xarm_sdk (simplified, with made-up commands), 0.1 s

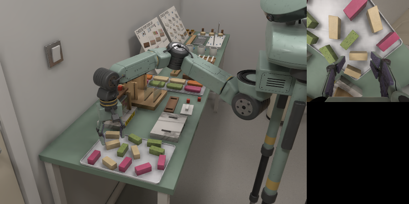R 715 209 56, -1 0 -100, 73 68 0, 69. Base. Camera 287 972 694, 28 -83 -49, -95 -32 0
arm.set_servo_cartesian([714.8, 209.1, 56.4, -179.7, -0.2, 133.0])
arm.set_gripper_position(487)
base.move(0.0, 0.0, 0.0)

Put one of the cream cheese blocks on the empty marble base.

arm.set_servo_cartesian([714.8, 209.1, 53.5, -179.8, -0.2, 133.0])
base.move(0.0, -0.2, 0.0)
